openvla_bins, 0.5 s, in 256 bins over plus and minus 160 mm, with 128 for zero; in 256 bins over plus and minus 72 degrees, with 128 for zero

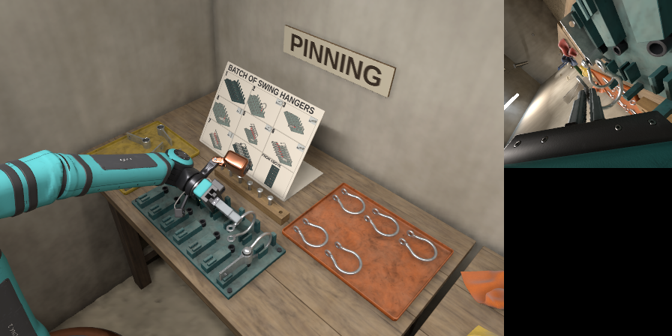R -40 131 1042, 76 59 -26, 6 34 94, 8. Base. Camera 900, 0 -75 -66

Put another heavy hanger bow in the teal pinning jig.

127 139 138 128 128 127 0 128 128 128
